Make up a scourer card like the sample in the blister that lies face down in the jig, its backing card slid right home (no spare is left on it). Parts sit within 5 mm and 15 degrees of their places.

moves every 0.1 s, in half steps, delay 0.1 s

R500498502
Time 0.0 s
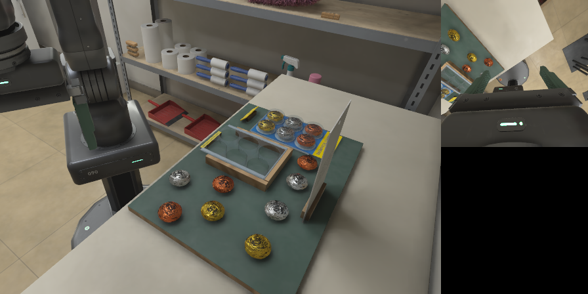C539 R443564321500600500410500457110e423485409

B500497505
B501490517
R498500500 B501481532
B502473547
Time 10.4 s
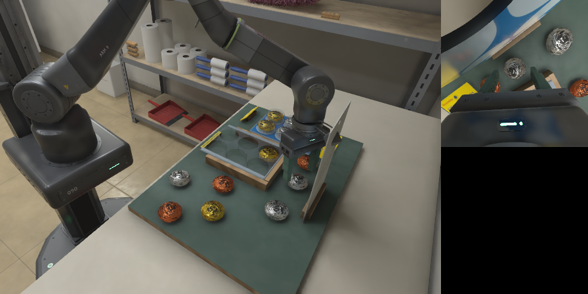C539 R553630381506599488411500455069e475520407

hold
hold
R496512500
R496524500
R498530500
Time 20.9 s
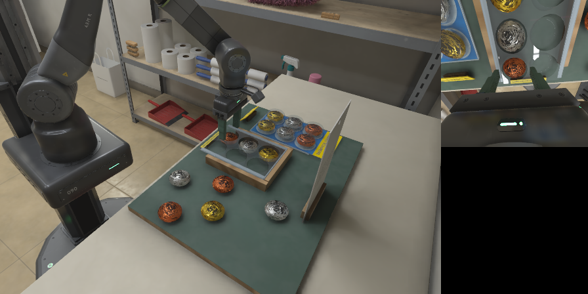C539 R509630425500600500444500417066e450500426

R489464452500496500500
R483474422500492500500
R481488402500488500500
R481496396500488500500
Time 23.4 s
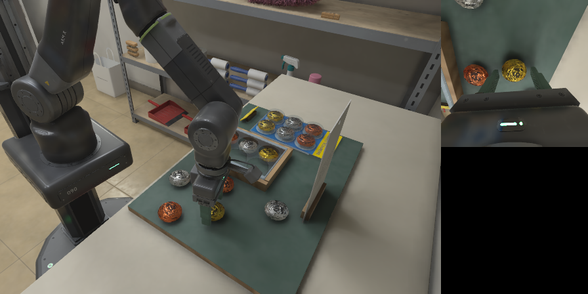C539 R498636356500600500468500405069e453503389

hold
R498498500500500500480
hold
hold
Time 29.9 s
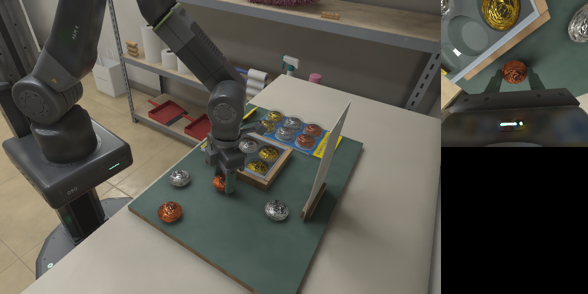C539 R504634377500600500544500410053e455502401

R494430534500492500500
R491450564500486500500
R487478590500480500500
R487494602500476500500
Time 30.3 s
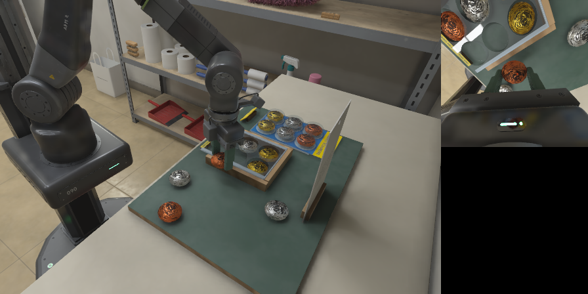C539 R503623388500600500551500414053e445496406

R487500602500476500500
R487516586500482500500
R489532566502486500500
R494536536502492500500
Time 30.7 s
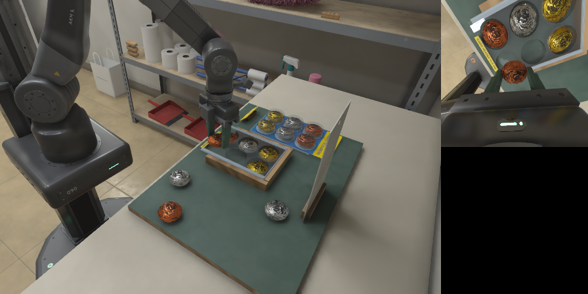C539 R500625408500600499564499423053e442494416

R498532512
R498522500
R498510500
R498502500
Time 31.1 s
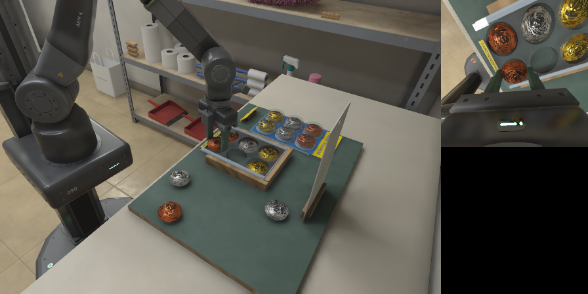C539 R500631411500600500565500424053e446497419

R498500500500498500500
R498498498
R498498498500500500500
R498498498500500500513
hold
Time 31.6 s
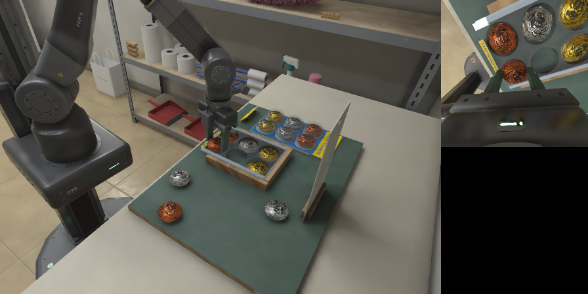C539 R500631411500600500566500425053e447497419

hold
hold
hold
hold
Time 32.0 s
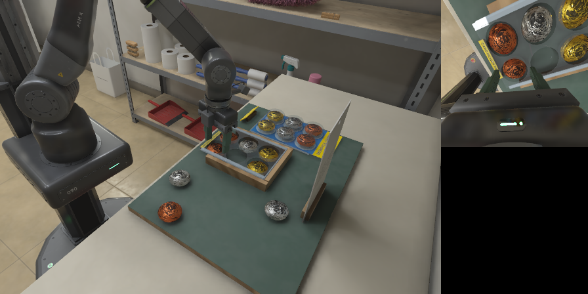C539 R500631411500600500566500425066e447497419

R498496500
R496482498
R492466492
R476462474500500500503
R460468454
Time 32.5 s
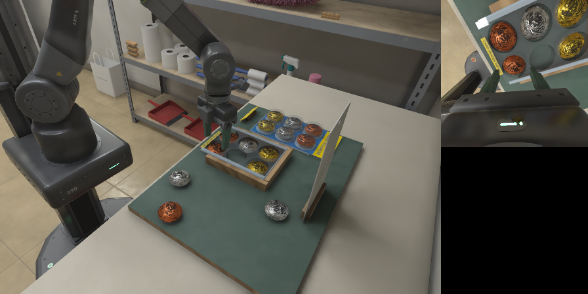C539 R499627410500600500566500425066e443495418

R445480437
R437492429
R435498427
R435502427
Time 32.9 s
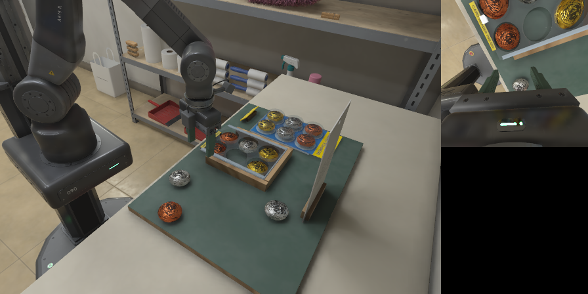C539 R487623396500600500566500425069e434491412

R443512435
R453524446
R472528468
R488524488
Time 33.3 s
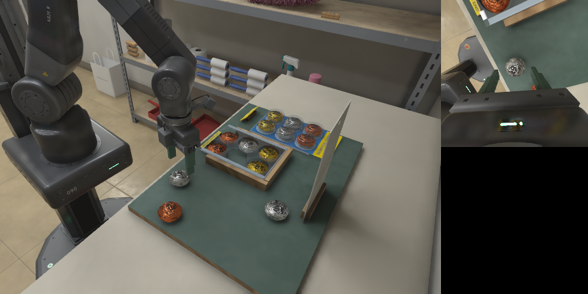C539 R476627383500600500566500425069e431490405

R496516498
R498508500
hold
hold
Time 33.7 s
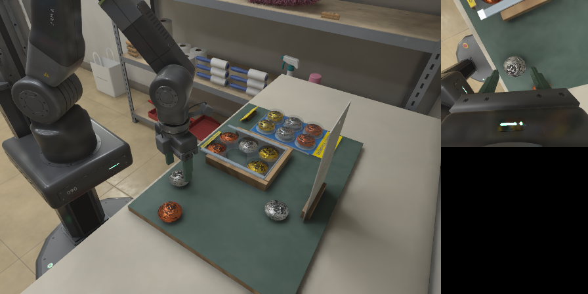C539 R475630382500600500566500425069e435491404

hold
R500514500
R500528500
R500534500
R500530498
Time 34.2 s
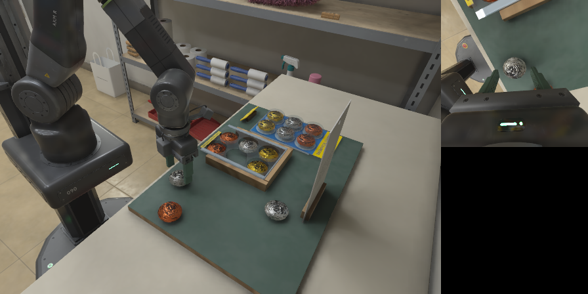C539 R476633382500600500566500425069e438493404

R498518498500500498500
hold
hold
R498498502500500500480
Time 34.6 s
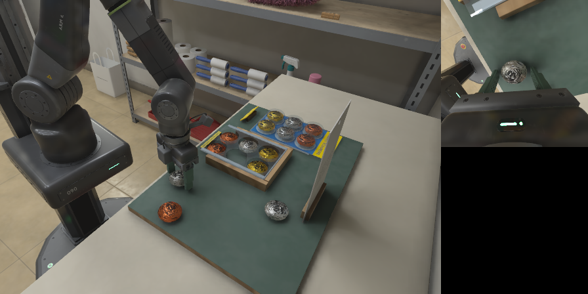C539 R476637382500600500566500425069e443495403

hold
hold
hold
hold
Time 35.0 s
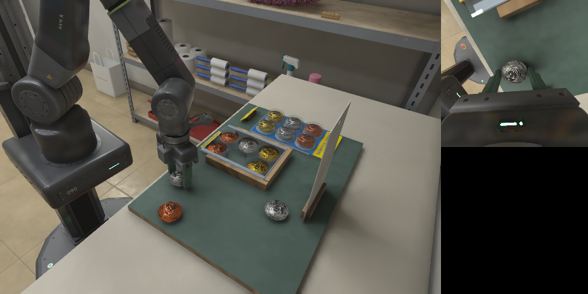C539 R476637382500600500566500425055e442495403

hold
R500496498500500500493
R500480498500500500504
R500460500
R510440508
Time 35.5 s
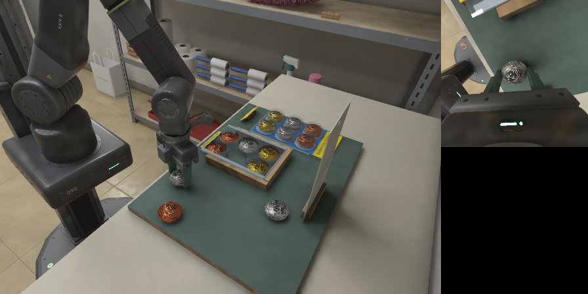C539 R476636382500600500566500425054e441494403

R526432514
R552450525
R574476537
R588494543
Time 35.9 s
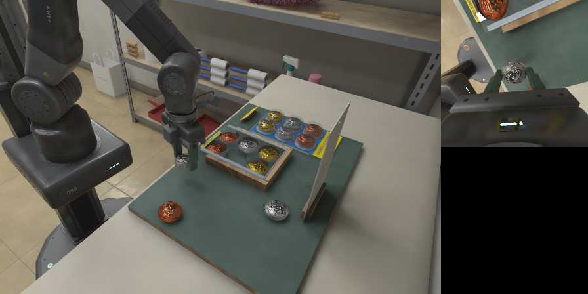C539 R482623385500600500566500425054e432490406

R592498545
R590500545
R586504543
R570518535
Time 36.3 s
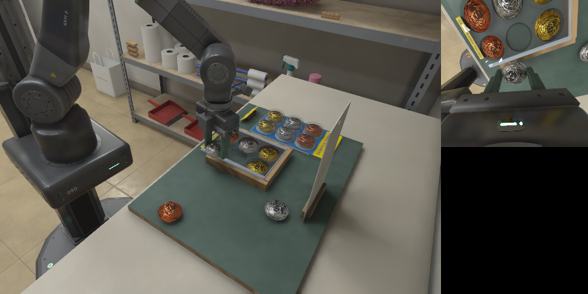C539 R502623395500600500566500425054e442494411

R552534525
R526536514
R508530504
R498516500
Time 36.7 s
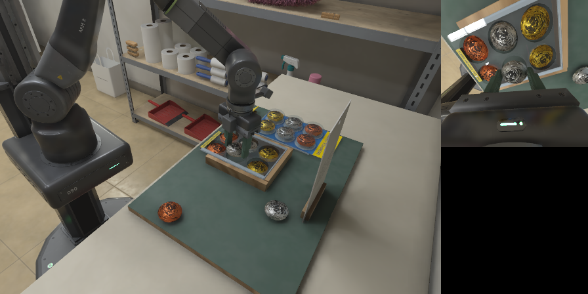C539 R514629401499600500566500425054e453501414

R496508498
hold
R498500500
hold
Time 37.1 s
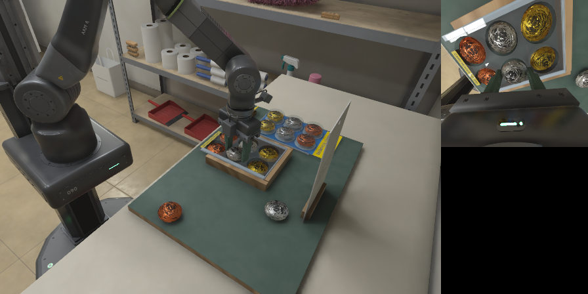C539 R514631401500600500566500425054e455502414

R498498500
R498498498500500500512
hold
R498498500
hold
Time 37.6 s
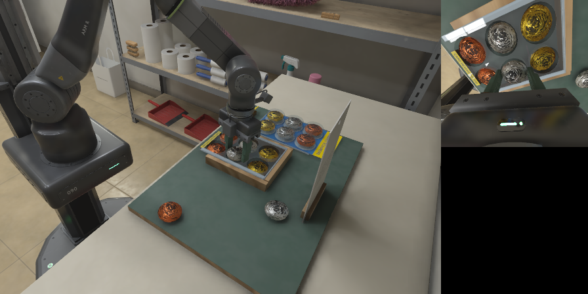C539 R514632401500600500566500425054e455502414

hold
hold
R498496498
R498480498
R500458496
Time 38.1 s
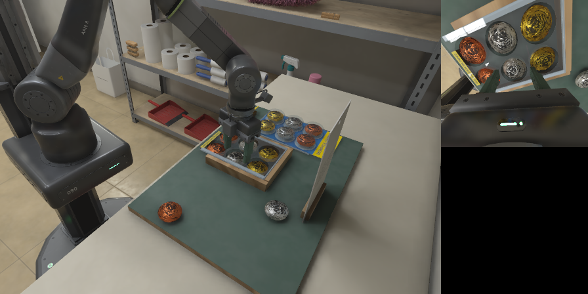C539 R514631401500600500566500425066e455502414

R510432490500496498500
R522414480500494498494
R530408472500492500500
R536410466500488500490
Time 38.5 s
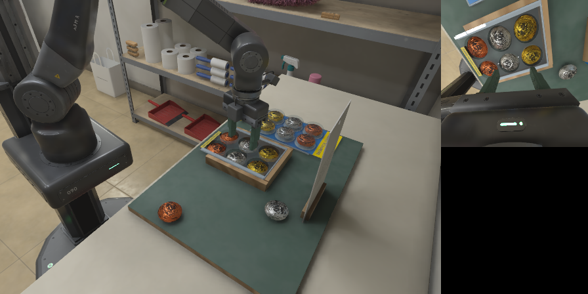C539 R517615398501600500568499427066e448498412

R538412464500488500500
R538410464500488500492
R538410466500488500500
R538410466498488498496
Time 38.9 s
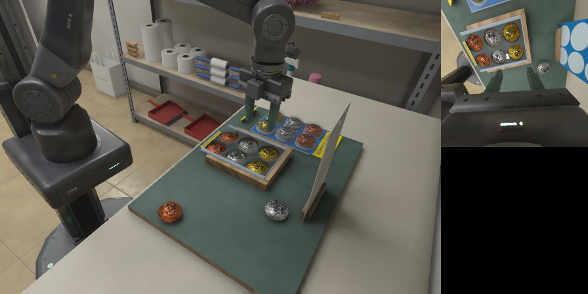C539 R527594390501600500576500435053e445496409

R538412464498488498500
R540414462500490500495
R548420459500490500500
R556428453500490498497
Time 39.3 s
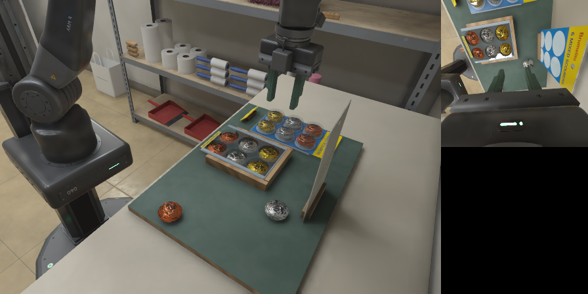C539 R535577383501600500580499440044e447497406

R565446449
R571464445498496500497
R573486447
R567504451
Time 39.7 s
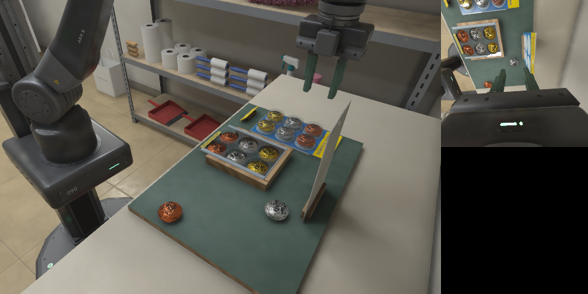C539 R551567372501600499583498444038e459505402

R544518468
R518522484
R504514496
R498508498
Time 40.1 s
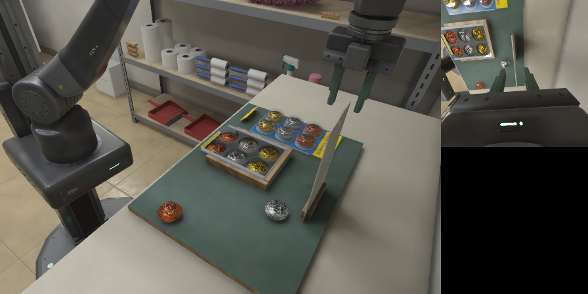C539 R559570366501600499583498444038e471516398

R498504500
hold
hold
R498510500500500500494
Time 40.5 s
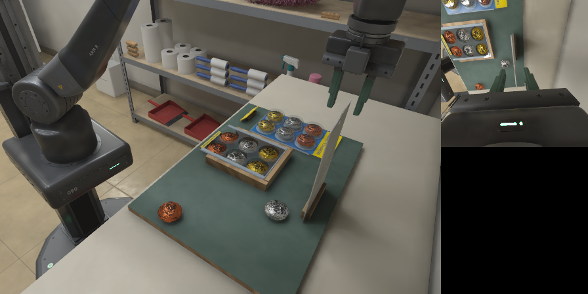C539 R559571366501600499583498444038e471517398

R498522498500500500488
R498532498
R496536498500500498484
R496534500
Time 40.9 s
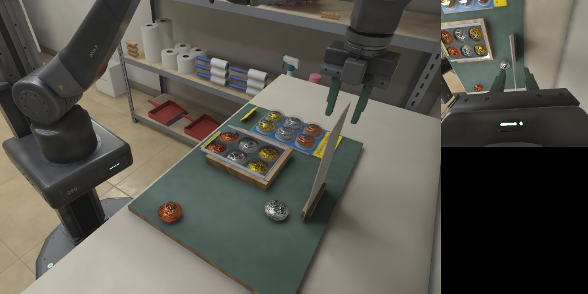C539 R560577366501600499583498444032e471517397

R498526500
R498514500
hold
hold
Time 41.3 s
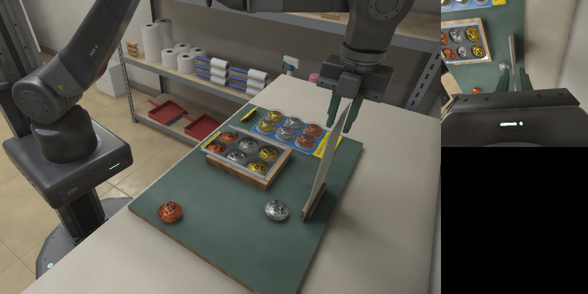C539 R560582366502600499583498444022e471517397

R498496500502500500478
R498498500
R496498500500500500500
R496498500
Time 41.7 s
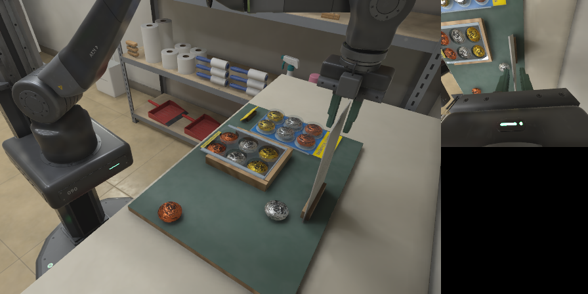C539 R559582366502600500583498444001e471517397

hold
hold
R498494500
R496476500
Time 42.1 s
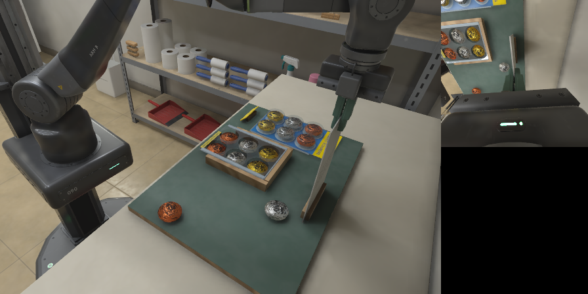C539 R560582366502600499583498444002e471517397

R496458502
R490444504498500498500
R482444512496500494500
R460462530492500488500
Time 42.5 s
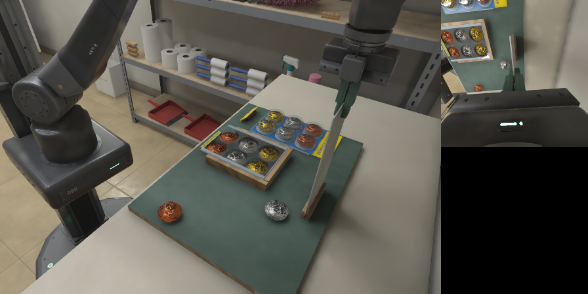C539 R559573367503600498583497444002e470516398

R439486549488500480500
R425500561484500476500
R421506563482500474500
R421512563482500476500
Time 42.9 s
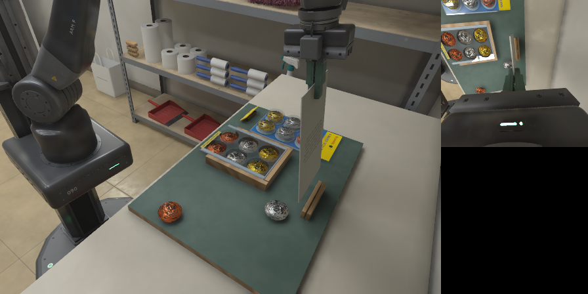C539 R546570377518598488581479445002e450499405

R421514563484500476500
R421518563484500476500
R421522563484500476500
R421526563484500476500
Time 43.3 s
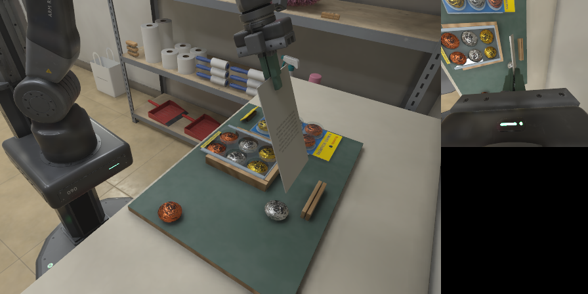C539 R529574391536590476575457449002e425487412

R423530561484500476500
R423534561484500476500
R425536559484500476500
R427536559484500476500
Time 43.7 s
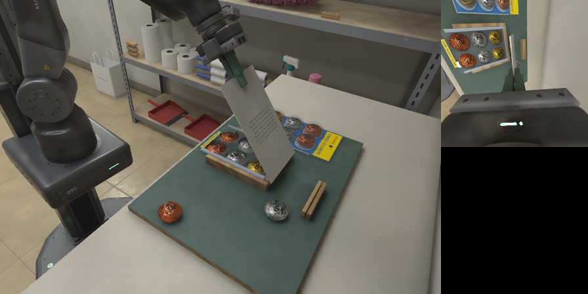C539 R512581404552578465565437456002e408484414

R427538559486500476500
R429542557486500478500
R429544555484500478500
R431546555484500478500
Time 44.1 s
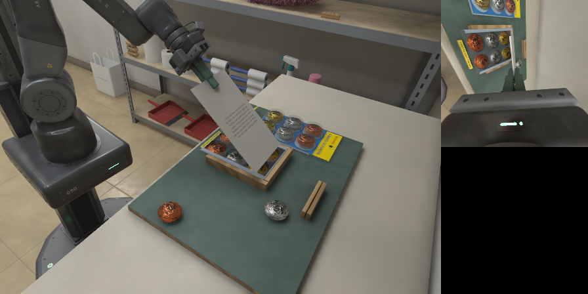C539 R496589417565563457552422465002e404483416

R433546557486500478500
R433546557486502478500
R433546555484502476500
R433548555484502476500
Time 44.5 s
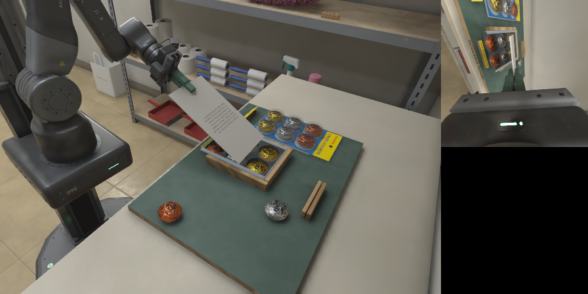C539 R480599429574546452538411474002e414487431

R433550555484502478500
R433550555484502478500
R433552555484502478500
R431554553484502478500
